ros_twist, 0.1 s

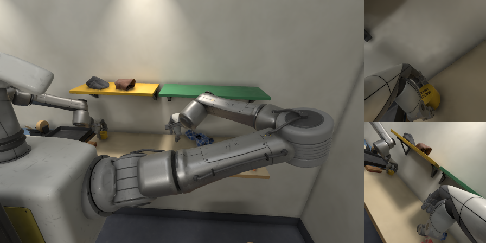R 502 -293 208, 29 11 -95, 89 35 31, 38, tips 14 24 134, 25 78 136, 6 78 135, -11 79 131. L 786 200 37, 24 -1 -97, -97 1 -24, 52, tips 13 -15 134, 25 -83 135, 6 -83 136, -11 -76 132. Base. Camera -238 -360 622, 91 4 -42, 5 -100 2

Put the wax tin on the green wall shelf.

right_twist: {linear: {x: 0.000, y: 0.000, z: 0.000}, angular: {x: 0.00, y: 0.00, z: 0.00}}
right_gripper: {position: 0.038}
right_thumb: {thumb_x: 0.000, thumb_y: 0.000, thumb_z: 0.000}
right_index: {index_x: 0.000, index_y: 0.000, index_z: 0.000}
right_middle: {middle_x: 0.000, middle_y: 0.000, middle_z: 0.000}
right_ring: {ring_x: 0.000, ring_y: 0.000, ring_z: 0.000}
left_twist: {linear: {x: -0.065, y: -0.103, z: 0.013}, angular: {x: 0.03, y: -0.05, z: -0.08}}
left_gripper: {position: 0.037}
left_thumb: {thumb_x: 0.000, thumb_y: 0.012, thumb_z: 0.001}
left_index: {index_x: 0.000, index_y: 0.000, index_z: 0.000}
left_middle: {middle_x: 0.000, middle_y: 0.000, middle_z: 0.000}
left_ring: {ring_x: 0.000, ring_y: 0.000, ring_z: 0.000}
cmd_vel: {linear: {x: 0.000, y: 0.000}, angular: {z: 0.00}}
